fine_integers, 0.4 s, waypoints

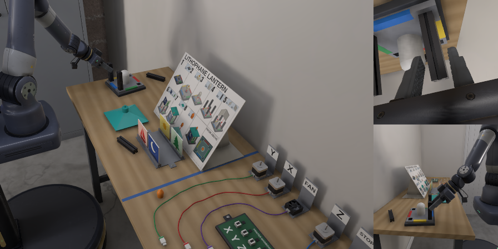R 470 231 97, 71 9 -70, -12 99 0, 34. Base. Camera 71 -1211 850, 41 69 -59, 88 -48 5
47028,23052,9745,-1458,23452,641,3422,0,0,0

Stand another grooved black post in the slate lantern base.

44585,22859,13360,-922,23364,399,3422,-8,10,-3
